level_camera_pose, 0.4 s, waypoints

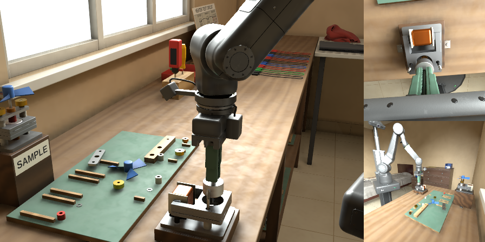R 57 338 638, 0 100 0, 35 0 94, 6. Base. Camera 466, 0 35 94, 100 0 0
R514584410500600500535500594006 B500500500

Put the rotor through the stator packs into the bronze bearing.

R514589410500600500535500594000
